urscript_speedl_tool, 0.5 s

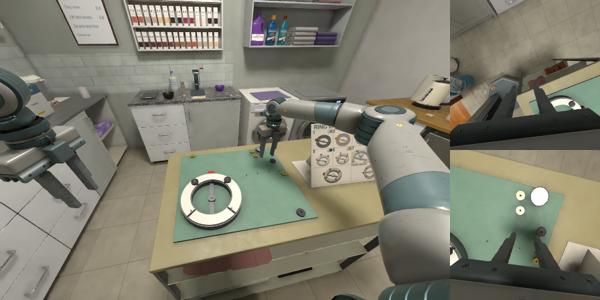R 223 495 631, 0 100 -1, 97 1 25, 50. L -370 326 245, 0 100 0, 9 0 100, 44. Base. Camera 1417, 0 60 80, 100 0 0

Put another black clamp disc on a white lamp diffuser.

speedl(in_tool([0.013, 0.076, 0.060, 0.00, 0.00, 0.00]), a=5) # right
rq_move(155) # right
speedl(in_tool([-0.001, 0.000, 0.000, 0.00, 0.00, 0.00]), a=5) # left
rq_move(168) # left
set_base([0.000, 0.000, 0.000])
